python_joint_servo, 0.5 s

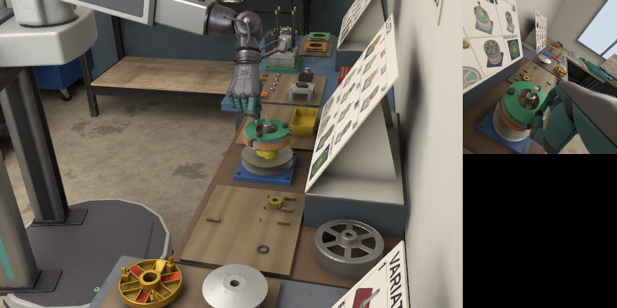R joints 17 78 115 -40 -73 103, 616 -291 121, 14 -6 -99, -28 -96 2, 0, tips 18 35 104, 19 60 104, 7 32 71, -8 28 65, -17 31 57. Torso joints 702. Base. Camera 573 -1400 660, -2 87 -50, 100 0 -4
arm.servo_j([0.294, 1.353, 0.115, -0.703, -1.275, 1.794])
arm.gripper.move(0.000)
arm.move_thumb(0.018, 0.035, 0.104)
arm.move_index(0.019, 0.060, 0.104)
arm.move_middle(0.007, 0.032, 0.071)
arm.move_ring(-0.008, 0.028, 0.065)
arm.move_little(-0.017, 0.031, 0.057)
torso.move(0.702)
base.move(0.000, 0.000, 0.000)

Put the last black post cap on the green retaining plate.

arm.servo_j([0.299, 1.342, 0.114, -0.705, -1.264, 1.797])
arm.move_thumb(0.018, 0.040, 0.101)
arm.move_index(0.020, 0.053, 0.101)
arm.move_ring(-0.008, 0.028, 0.064)
arm.move_little(-0.016, 0.031, 0.058)
